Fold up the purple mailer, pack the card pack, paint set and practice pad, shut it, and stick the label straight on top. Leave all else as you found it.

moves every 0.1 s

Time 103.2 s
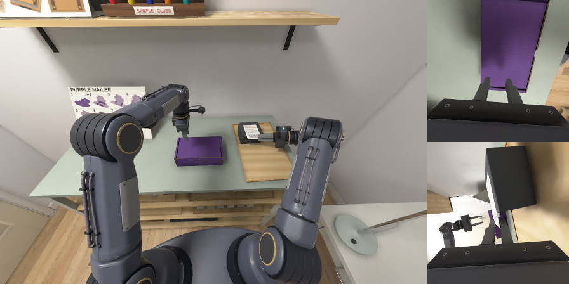C547 R560635381406524523522597489011e577570321 L466624372500600503503503400034e449548295

L499500499500500500466
hold
hold
hold
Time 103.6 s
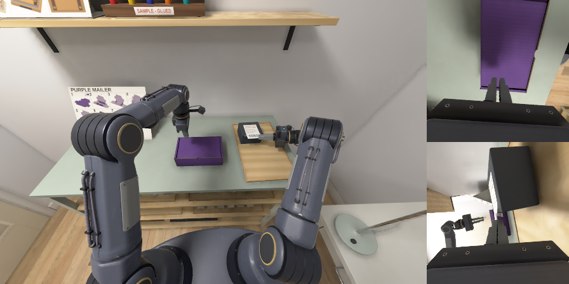C547 R560633381405523523521597490000e577570321 L466624372500600502503502400000e449548296

hold
R500495496
R501481490
R493471483
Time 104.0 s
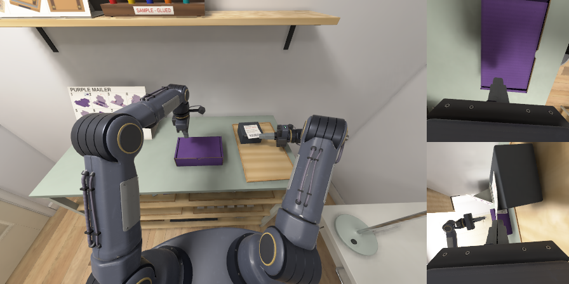C547 R560629379406524523522597489000e577567319 L466624372500600502503502400000e449548295

R477471478
R458480478500501500500
R445490480e476470481
R439497481500501500500e475475484
